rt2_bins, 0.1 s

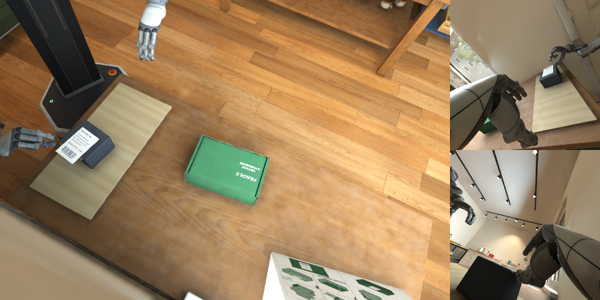R 636 -246 110, 50 79 -37, 32 23 92, 20, tips 14 25 134, 16 76 135, 7 47 80, -11 43 70. L 548 175 192, 23 -25 -94, -65 68 -34, 81, tips 11 -2 134, 25 -99 135, 6 -100 135, -11 -100 132. Base. Camera 1296 -163 989, -31 35 -88, 62 78 9

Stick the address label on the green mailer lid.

0 129 127 123 128 128 128 211 128 128 128 128 128 128 128 128 129 128 128 128 128 128 128 128 128 128 53 128 128 128 128 128 128 128 128 128 128 128 128 128 128 128
